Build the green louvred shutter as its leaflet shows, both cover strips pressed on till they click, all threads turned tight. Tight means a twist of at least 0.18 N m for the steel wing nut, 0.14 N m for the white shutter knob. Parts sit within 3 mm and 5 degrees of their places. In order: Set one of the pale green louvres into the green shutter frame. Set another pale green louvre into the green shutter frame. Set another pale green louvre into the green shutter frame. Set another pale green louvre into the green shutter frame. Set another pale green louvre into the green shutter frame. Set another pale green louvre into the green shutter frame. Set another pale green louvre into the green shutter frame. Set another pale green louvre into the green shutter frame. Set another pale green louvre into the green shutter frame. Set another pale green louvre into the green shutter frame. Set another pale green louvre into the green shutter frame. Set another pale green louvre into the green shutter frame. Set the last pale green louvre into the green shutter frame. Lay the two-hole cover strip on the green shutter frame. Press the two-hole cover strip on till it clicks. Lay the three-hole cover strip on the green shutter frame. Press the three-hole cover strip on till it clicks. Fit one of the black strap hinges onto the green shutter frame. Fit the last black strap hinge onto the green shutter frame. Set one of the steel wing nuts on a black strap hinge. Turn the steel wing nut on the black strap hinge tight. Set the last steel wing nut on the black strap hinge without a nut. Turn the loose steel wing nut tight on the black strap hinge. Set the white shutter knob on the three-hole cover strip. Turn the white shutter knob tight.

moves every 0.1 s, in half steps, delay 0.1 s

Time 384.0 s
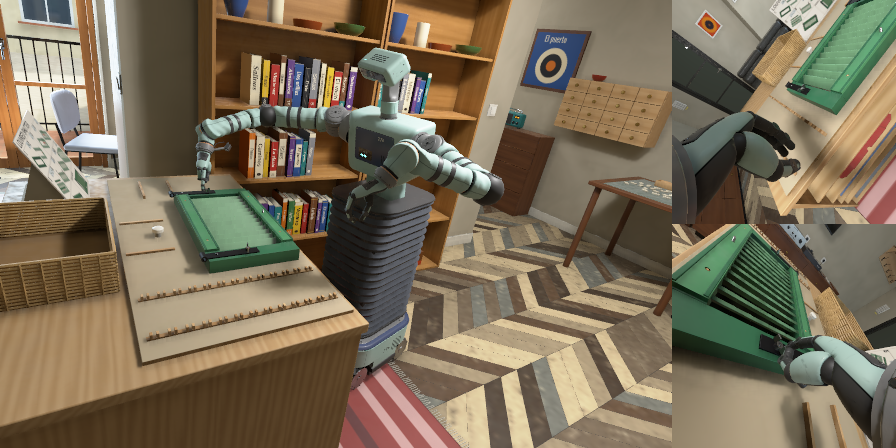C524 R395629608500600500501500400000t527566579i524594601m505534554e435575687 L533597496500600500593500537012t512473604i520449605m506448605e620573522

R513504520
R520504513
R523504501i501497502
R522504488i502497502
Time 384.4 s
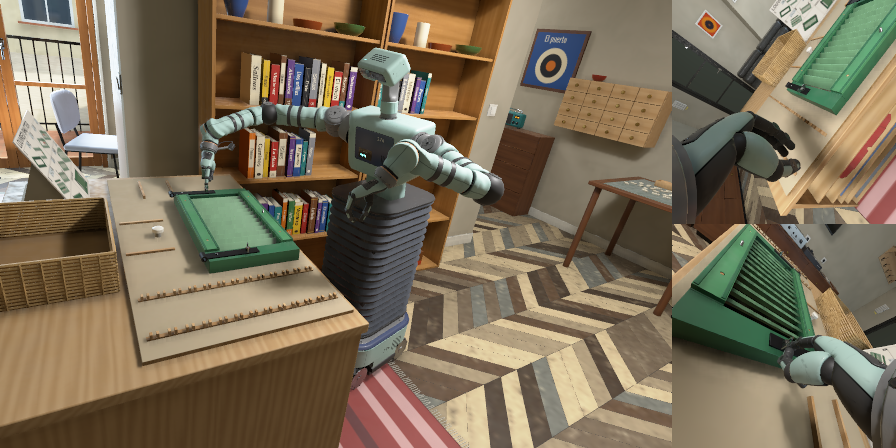C524 R399629612499600500500500400000t527566579i522593601m505534554e436573693 L533597496500600500593500536012t512473604i520449605m506448605e620573522

R514504478i503498501
R507506474i503498500
R500506481i502499500
Ri502501499
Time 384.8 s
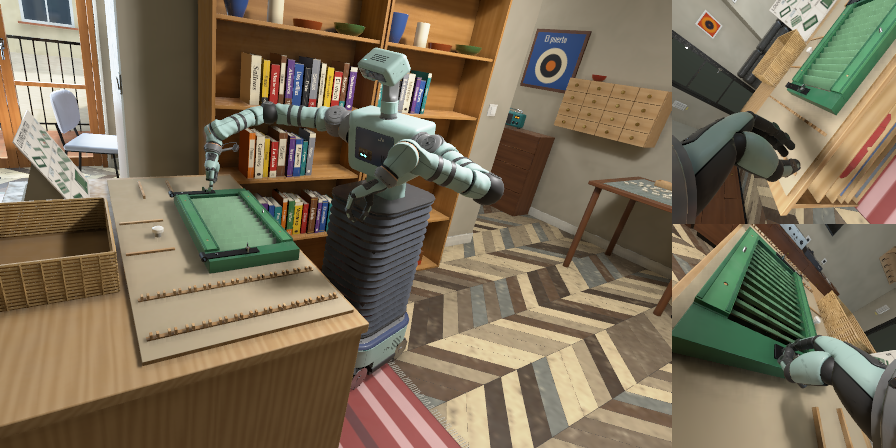C524 R403629607500600500501500400000t527566579i524586604m505534554e436573690 L533597496500600500593500537012t512473604i520449605m506448605e620573522

Ri502503499
R496504500i501505498
R496500500i501506498
R493484500i501506498
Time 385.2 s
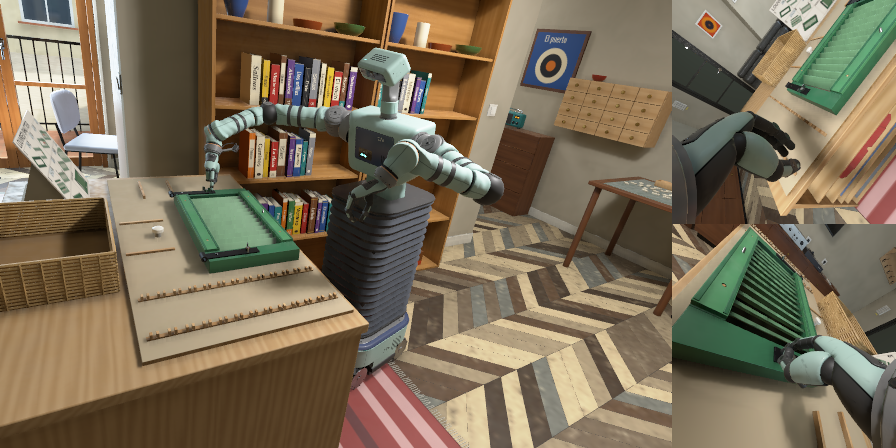C524 R403629607500600500501500400000t527566579i525587603m505534554e436573690 L533597496500600500593500537012t512473604i520449605m506448605e620573522

R489470495i500507497
R478476467i500508497
R467486441i499507498
R466496442i499500500
